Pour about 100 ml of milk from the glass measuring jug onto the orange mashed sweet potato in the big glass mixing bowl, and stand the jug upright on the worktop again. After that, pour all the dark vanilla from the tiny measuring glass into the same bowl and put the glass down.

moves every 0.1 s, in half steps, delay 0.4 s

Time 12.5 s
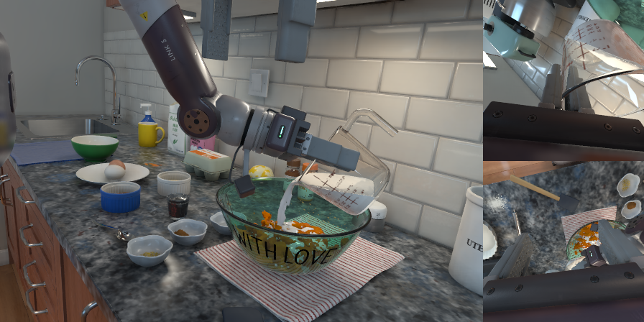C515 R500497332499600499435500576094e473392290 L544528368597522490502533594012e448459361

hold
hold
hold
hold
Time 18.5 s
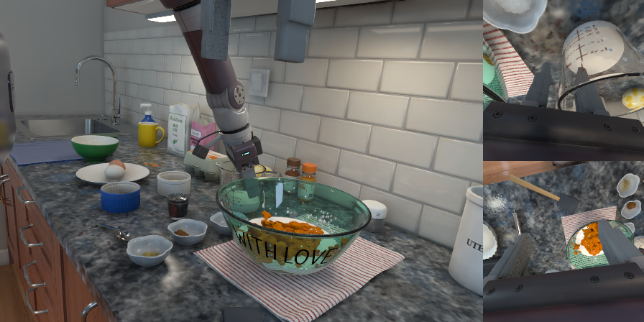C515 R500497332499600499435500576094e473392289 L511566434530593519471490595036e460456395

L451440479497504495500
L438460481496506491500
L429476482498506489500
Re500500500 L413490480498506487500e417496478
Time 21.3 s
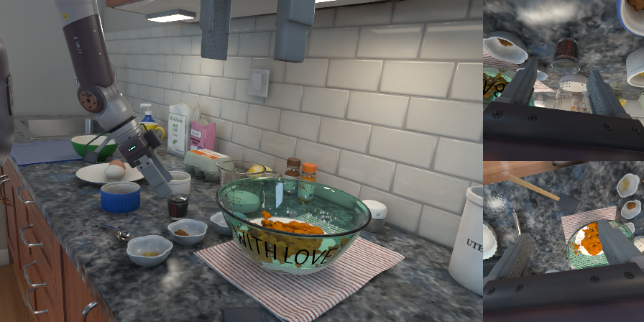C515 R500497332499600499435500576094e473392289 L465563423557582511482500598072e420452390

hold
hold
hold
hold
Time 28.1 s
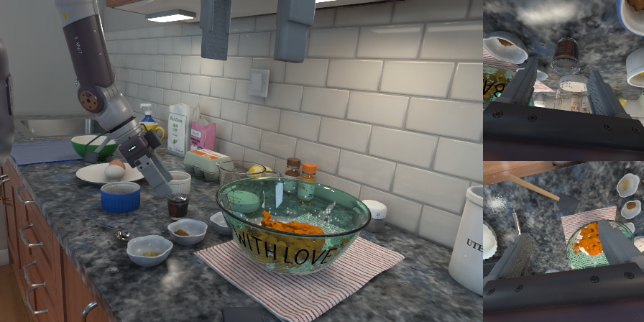C515 R500497332499600499435500576094e473392289 L465563423557582511482500598072e420452390

hold
hold
hold
hold
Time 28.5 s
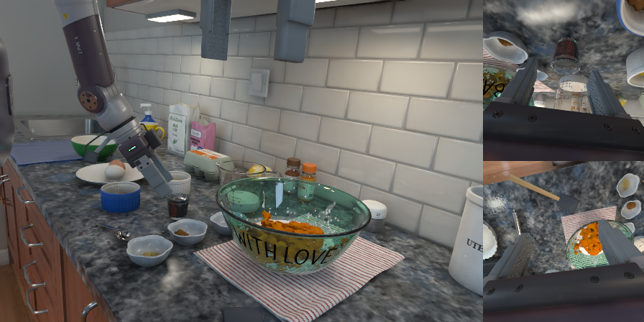C515 R500497332499600499435500576094e473392289 L465563423557582511482500598072e420452390

L504506499
L508518502
L519530504
L527538504
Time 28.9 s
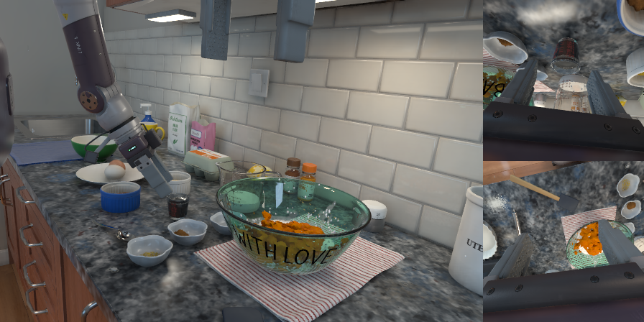C515 R500497332499600499435500576094e473392289 L465563423557582511482500598072e420452390

L527538504
L521532503
L516522502
L509514499
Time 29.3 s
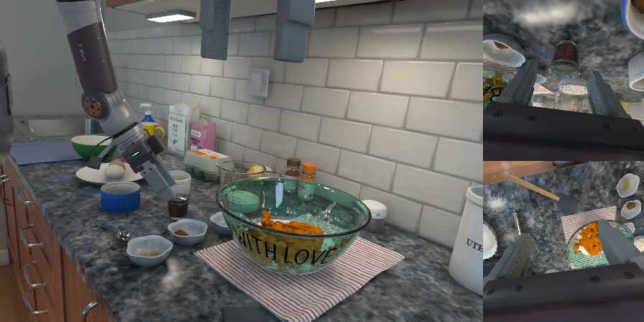C515 R500497332499600499435500576094e473392289 L467567424557582510482500598072e422456392

L504504499
L501500497
hold
L501498497500500500463
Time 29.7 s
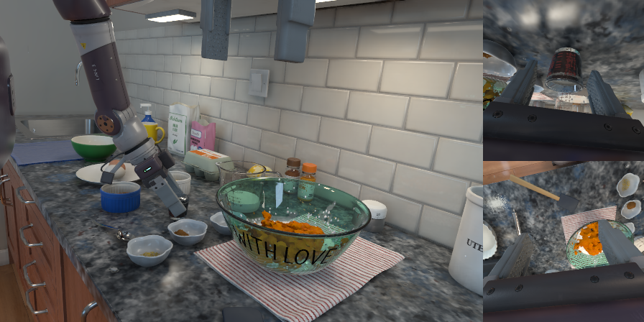C515 R500497332499600499435500576094e473392289 L472574425557582510482500598072e425464393

hold
hold
hold
L499498498
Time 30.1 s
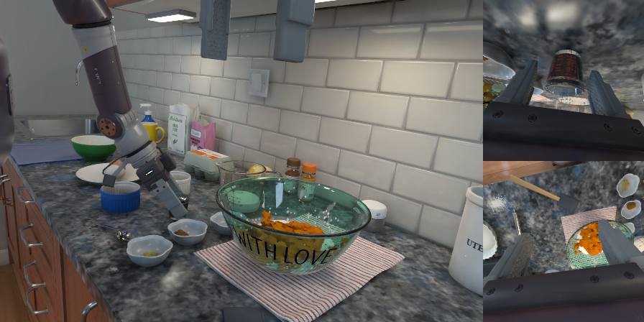C515 R500497332499600499435500576094e473392289 L473576425557582511482500598072e426465393

L499492498
L499486498
L499476498
L498468497
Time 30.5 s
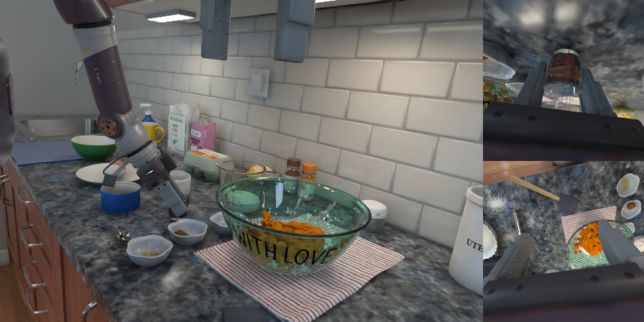C515 R500497332499600499435500576094e473392289 L473576425557582510482500598048e426465393

L499464496
L499466496
L501472497
L499480498
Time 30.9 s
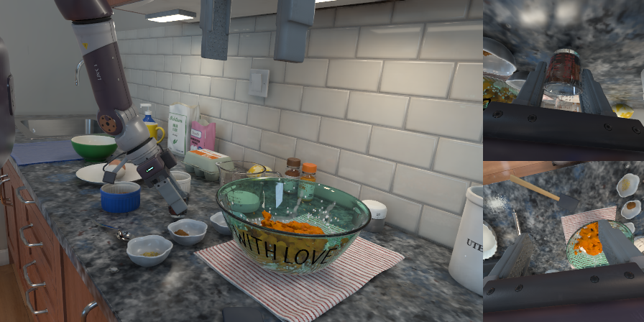C515 R500497332499600499435500576094e473392289 L473573425556582511482500598048e426463392

L500488500
hold
hold
hold
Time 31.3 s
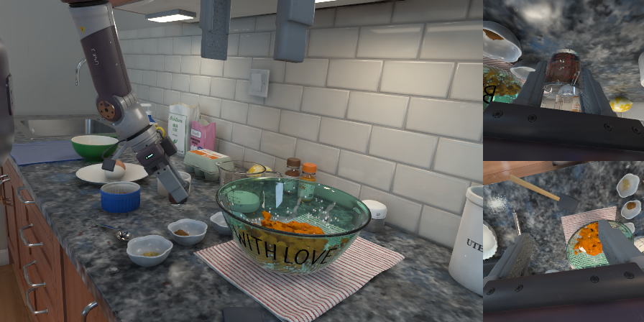C515 R500497332499600499435500576094e473392289 L473567425556582510482500598048e425457391

hold
hold
hold
hold
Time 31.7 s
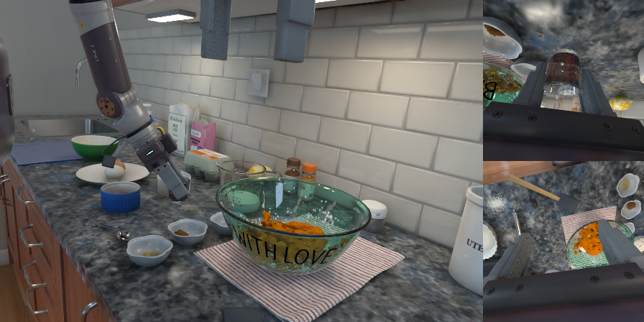C515 R500497332499600499435500576094e473392289 L473565425557582510482500598048e425456391

hold
hold
hold
hold
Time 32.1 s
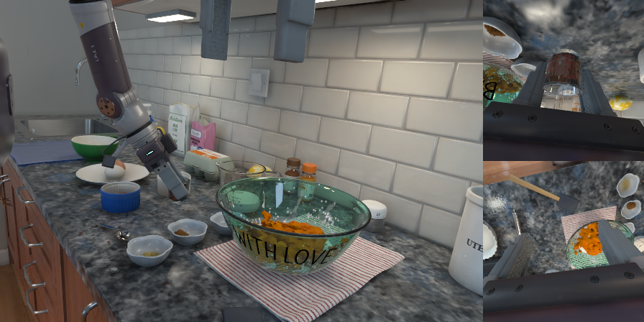C515 R500497332499600499435500576094e473392289 L473566425557582510482500598048e425456391

hold
hold
hold
hold
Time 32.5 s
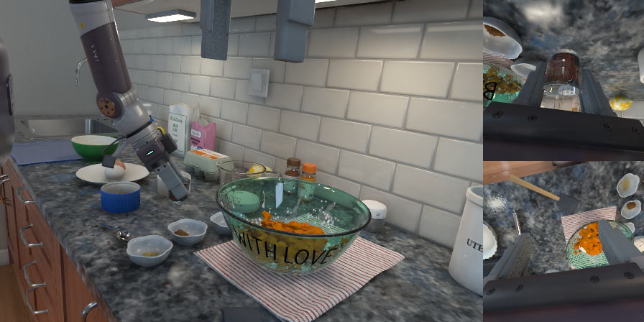C515 R500497332499600499435500576094e473392289 L473566425557582510482500598048e425456391

hold
hold
hold
hold
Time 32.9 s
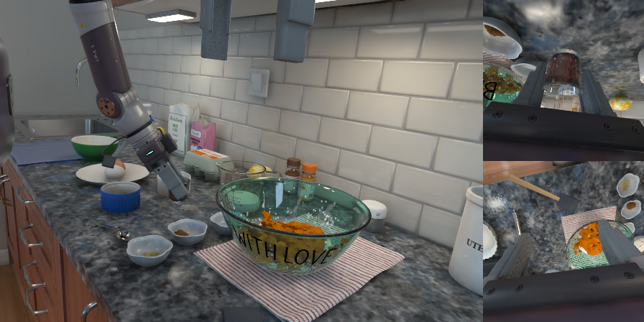C515 R500497332499600499435500576094e473392289 L473566425557582510482500598048e425456391

hold
hold
hold
hold
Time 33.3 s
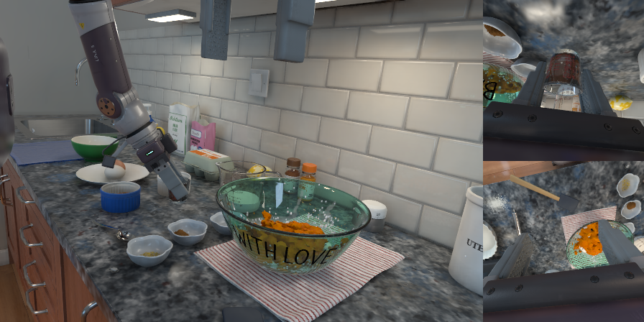C515 R500497332499600499435500576094e473392289 L473566425557582510482500598048e425456391

hold
hold
hold
hold
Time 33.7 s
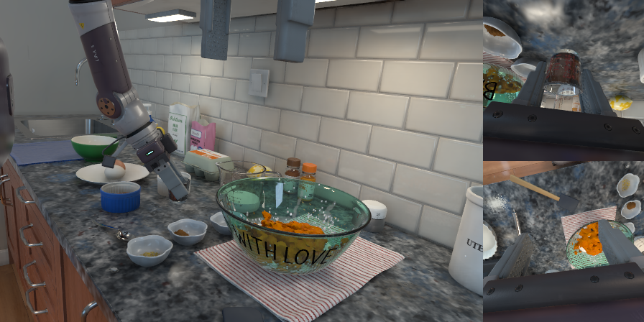C515 R500497332499600499435500576094e473392289 L473566425557582510482500598048e425456391

hold
hold
hold
hold
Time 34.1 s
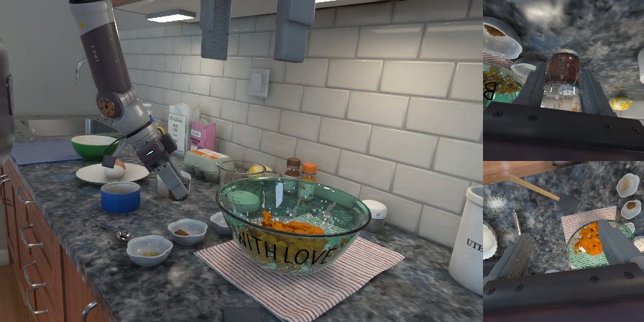C515 R500497332499600499435500576094e473392289 L473566425556582510482500598048e425456391

hold
hold
hold
hold
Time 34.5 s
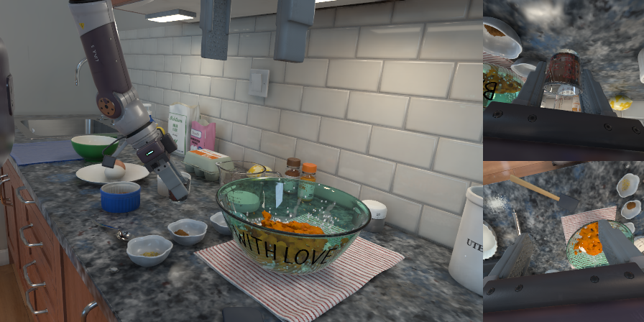C515 R500497332499600499435500576094e473392289 L473566425557582510482500598048e425456391

hold
hold
hold
hold
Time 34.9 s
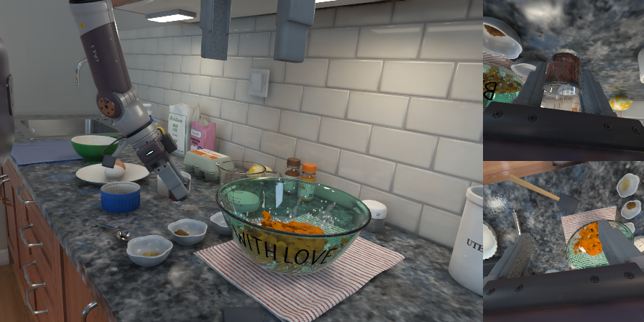C515 R500497332499600499435500576094e473392289 L473566425557582510482500598048e425456391

hold
hold
hold
hold
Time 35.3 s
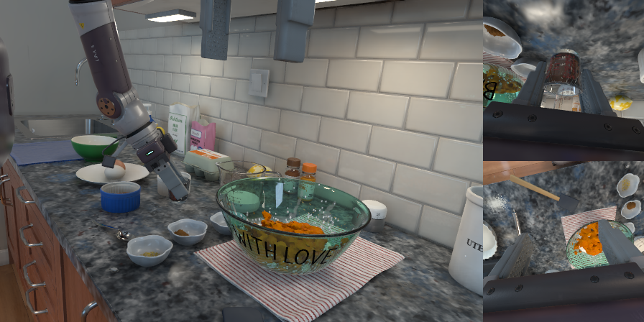C515 R500497332499600499435500576094e473392289 L473566425557582510482500598048e425456391

hold
hold
hold
hold
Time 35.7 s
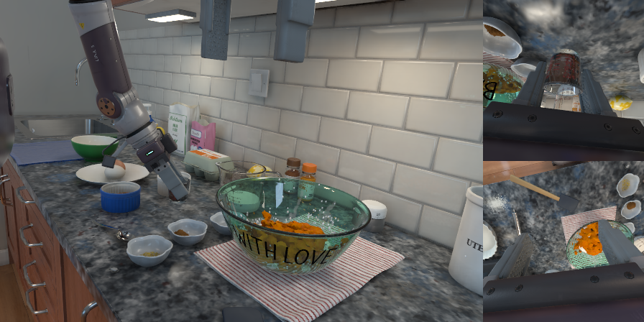C515 R500497332499600499435500576094e473392289 L473566425557582510482500598048e425456391

hold
hold
hold
hold
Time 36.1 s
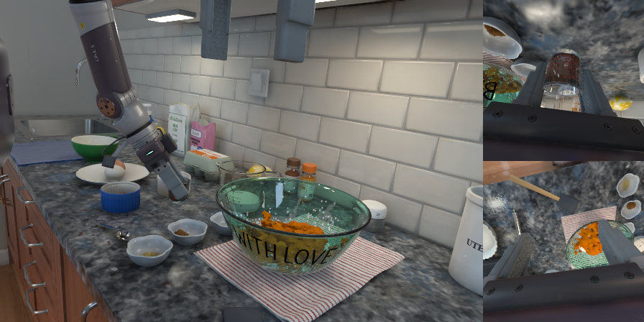C515 R500497332499600499435500576094e473392289 L473566425557582510482500598048e425456391

L499486498
L499470498
L499446496
L501428494500504500500
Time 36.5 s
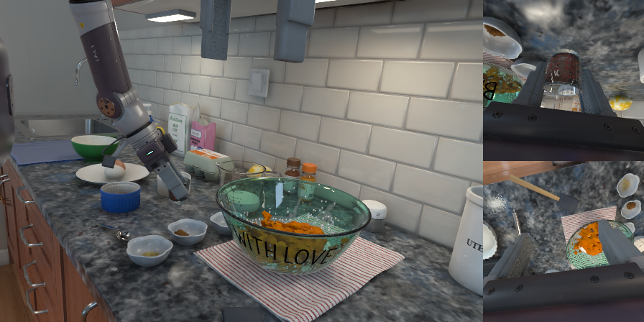C515 R500497332499600499435500576094e473392289 L473566425557582510482500598048e425456391

L509418492500516500500
L521420484500526500500
L544440472501532502500
Re500498500 L565460460501534502500e539470498
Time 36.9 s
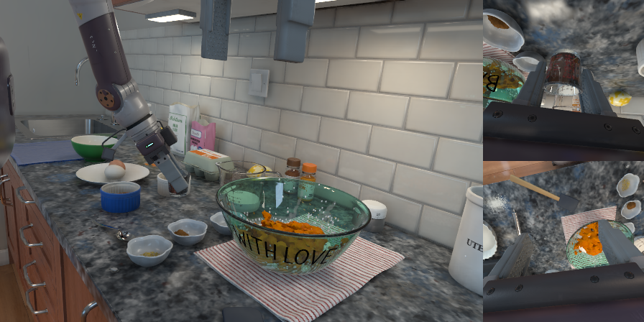C515 R500497332499600499435500576094e473392289 L473560425556582511482500598048e424450390

L578480452503532505500
L586488449506530506500
L587494446510530505500
L586494444510530505500
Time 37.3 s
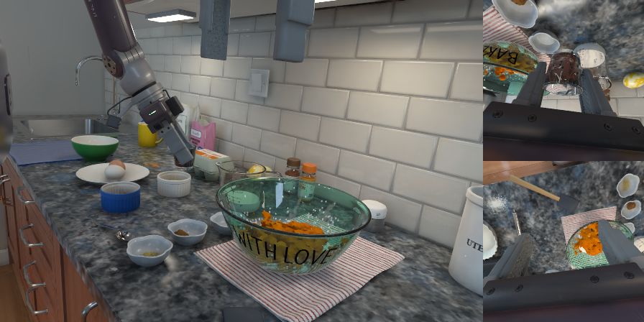C515 R500497332499600499435500576094e473392289 L478544422557582502498499600048e426438388

L586496444510530505500
L585502447509528503500
L583516451511528502500
L579528453511530502500
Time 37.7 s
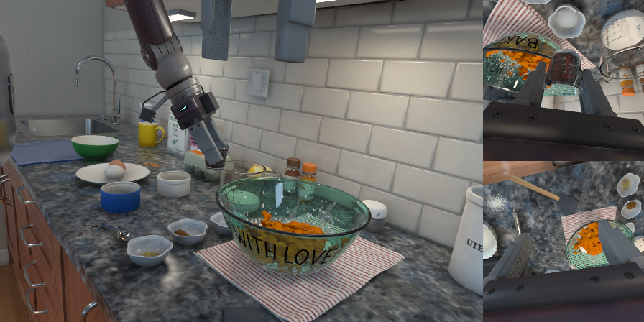C515 R500497332499600499435500576094e473392290 L495542412553585493520495598048e437436385

L565536458514528503500
L549538468516526502500
L530524483520522501500
L513506494523520502500
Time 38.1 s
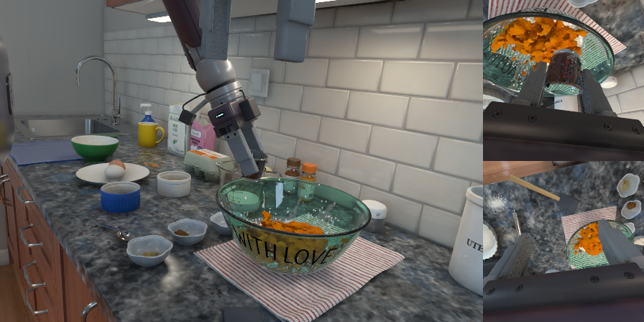C515 R500497332499600499435500576094e473392289 L513544400547588489541489590048e450439381

L504498499523520502500
L502498503523520502500
L504498502520518501500
L504496502520518501500
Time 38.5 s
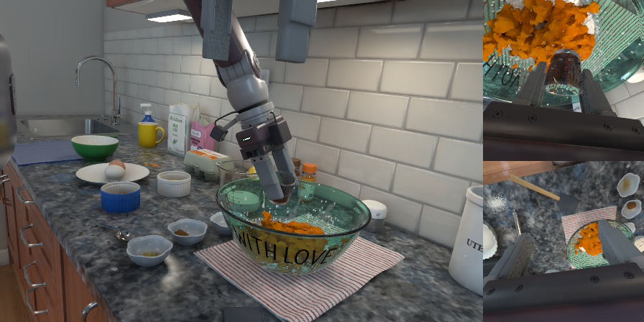C515 R501497332499600499435500576094e473392289 L525551394543590490558481579048e459446377

L504496502521518499500
L504496499521518499500
L504498499521518499500
L503498498521518499500
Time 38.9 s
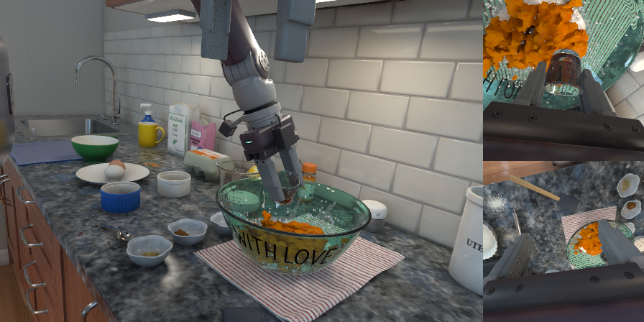C515 R500497332499600499435500576094e473392289 L526551394541591498568471567048e461446374

L503498498521518496500
L504498499521518496500
L504496499521518496500
L503496498523516495500
